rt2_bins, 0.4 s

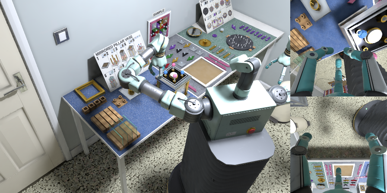R 303 -451 255, 0 0 -100, 0 100 0, 142, tips 0 -82 147, 71 41 147, -71 41 147. L 453 278 247, 0 1 -100, 54 -84 -1, 31, tips 0 24 147, 20 -12 146, -21 -12 147. Base. Camera -705 610 1329, 67 -15 -73, -21 -98 1

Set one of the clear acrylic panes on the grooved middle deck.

0 128 128 128 128 128 128 0 128 128 128 128 128 128 128 128 128 83 184 105 128 127 126 199 128 128 128 128 128 128 128 128 128 128 128 128
